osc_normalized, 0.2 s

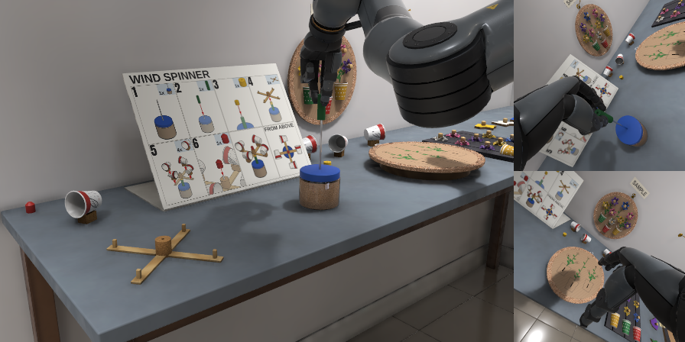R 455 -193 256, 0 0 -100, 100 0 0, 96, tips 17 -13 122, 29 106 124, 6 107 125, -18 107 121. L 579 231 225, 4 0 -100, -86 50 -4, 8, tips 17 -34 123, 25 -58 124, 6 -58 124, -13 -42 58. Base. Camera -100 936 360, 75 -60 -28, -62 -78 -1

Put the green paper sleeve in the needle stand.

[0.000, 0.000, 0.000, 0.000, 0.000, 0.000, -1.00, 0.000, 0.000, 0.000, 0.000, 0.000, 0.000, 0.000, 0.000, 0.000, 0.000, 0.000, 0.000, 0.000, 0.000, 0.000, 0.000, 0.000, 0.000, 1.00, 0.000, 0.000, 0.000, 0.000, 0.000, 0.000, 0.000, 0.000, 0.000, 0.000, 0.000, 0.000, 0.000, 0.000, 0.000]
